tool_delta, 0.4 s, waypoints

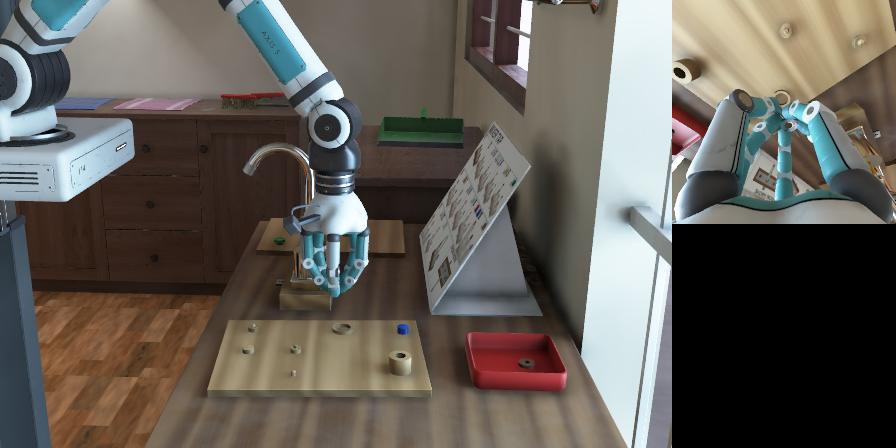R -1 455 1146, 0 100 0, 6 0 100, 31, tips 0 -23 146, 10 -3 145, 14 20 146, -13 20 145, -10 -3 146. Base. Camera 1352, 0 30 95, 100 0 0

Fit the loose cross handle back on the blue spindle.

R535587462500501500485t500517491i479507485m487480487r511482488l523507483 B500500500
